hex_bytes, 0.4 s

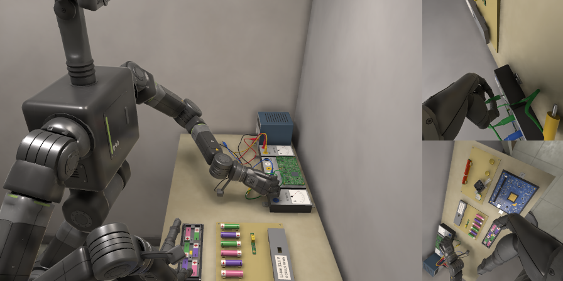R -59 584 500, 34 29 90, 17 92 -36, 96, tips 15 -12 123, 21 106 124, 4 106 125, -13 107 122, -28 104 102. L 244 767 939, 81 35 46, -49 -3 87, 0, tips 18 -35 106, 19 -55 108, 6 -45 63, -10 -43 56, -22 -42 51. Base. Camera 835, 0 52 85, 100 -1 0

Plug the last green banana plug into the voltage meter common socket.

80080080080080080000080080080080080080080080080080080080080080080082880780D800800800FFF81F77E7A782287379A800800800800800800800800800800800800
